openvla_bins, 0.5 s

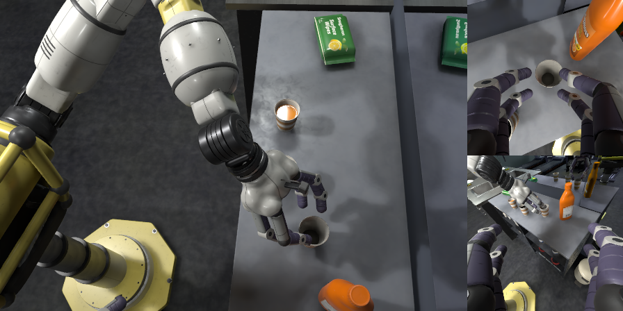R -156 376 635, 71 -32 63, 59 76 -28, 202, tips 29 -117 235, 29 116 235, -29 116 235, -29 -116 235. L 176 162 916, 57 58 58, -47 81 -34, 65, tips 29 45 235, 29 -45 235, -29 -45 235, -29 46 235. Camera 1015, -9 -43 -90

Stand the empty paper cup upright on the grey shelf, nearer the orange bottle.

128 128 128 128 128 128 255 128 128 128 128 128 128 128 128 128 128 128 128 130 136 124 128 128 128 113 128 133 128 128 123 128 128 123 128 128 133 128
